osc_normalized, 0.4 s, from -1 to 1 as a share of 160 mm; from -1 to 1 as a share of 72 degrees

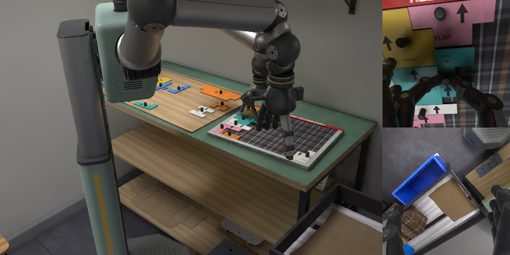R 382 -501 339, 0 0 -100, 0 100 0, 126, tips 0 -75 145, 23 74 147, 0 74 147, -23 74 147. L 582 176 52, 0 3 -100, 50 -87 -3, 7, tips 0 13 144, 23 -79 145, 0 -12 146, -23 -78 145. Base. Camera 13 -1349 873, 15 86 -48, 98 -20 -5

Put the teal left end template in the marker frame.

[0.000, 0.000, 0.000, 0.000, 0.000, 0.000, -1.00, 0.000, 0.000, 0.000, 0.000, 0.000, 0.000, 0.000, 0.000, 0.000, 0.000, 0.000, 0.000, 0.012, -0.009, -0.046, 0.002, 0.010, 0.000, 1.00, 0.000, 0.000, 0.000, 0.000, 0.000, 0.000, 0.000, 0.000, 0.000, 0.000, 0.000, 0.000, 0.000, 0.000, 0.000]
